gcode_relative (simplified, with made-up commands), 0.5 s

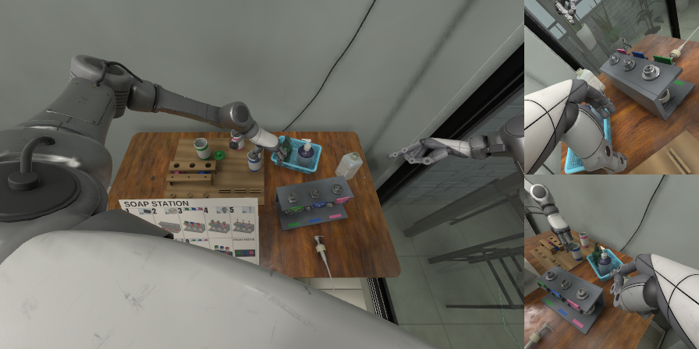R 619 -261 300, -47 33 -82, 68 73 -10, 0, tips 27 85 103, 30 114 134, 5 43 70, -11 40 63. L 571 183 179, 0 -1 -100, -28 96 0, 69, tips 12 -8 134, 26 -93 135, 7 -93 136, -10 -44 71. Base. Head 22 58. Camera 121 25 847, 49 20 -85, 37 -93 0

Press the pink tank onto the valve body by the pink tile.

T2 G91 G1 X62.7 Y93.3 Z-6.8 A0.2 B-0.1 C12.2 S68.3
